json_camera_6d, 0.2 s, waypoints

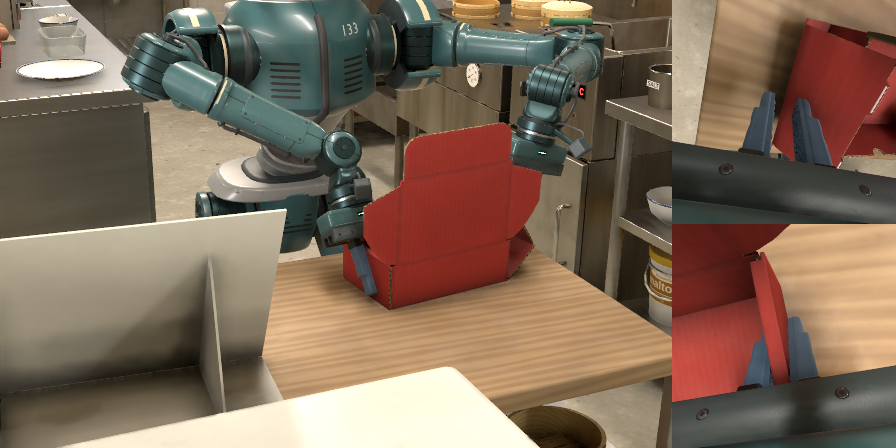R 59 92 1591, 27 95 -15, -88 18 -44, 10. L 285 -18 1712, -24 95 22, -83 -8 -55, 18. Base. Camera 680, 0 -93 -36
{"right": {"position": [0.059, 0.092, 1.591], "rotation": [0.393, -0.254, -0.884, -0.879, 0.180, -0.442], "gripper": 0.010}, "left": {"position": [0.285, -0.018, 1.712], "rotation": [0.500, 0.316, -0.806, -0.833, -0.079, -0.548], "gripper": 0.018}, "base": [0.000, 0.000, 0.000]}

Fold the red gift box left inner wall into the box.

{"right": {"position": [0.059, 0.100, 1.593], "rotation": [0.390, -0.260, -0.883, -0.880, 0.178, -0.441], "gripper": 0.008}, "left": {"position": [0.282, -0.021, 1.708], "rotation": [0.500, 0.315, -0.807, -0.840, -0.049, -0.540], "gripper": 0.018}, "base": [0.000, 0.000, 0.000]}
